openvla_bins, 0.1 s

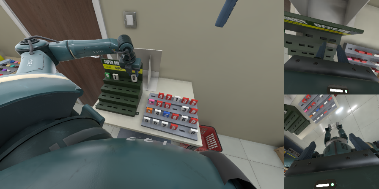R 158 -79 100, 0 68 73, 80 44 -41, 110. L -53 -126 593, 9 40 91, 97 18 -18, 35. Base. Head 37 47. Camera 559, 0 -68 -73

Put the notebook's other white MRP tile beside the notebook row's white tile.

128 128 128 128 128 128 255 112 124 132 128 128 128 0 128 128 128 128 128
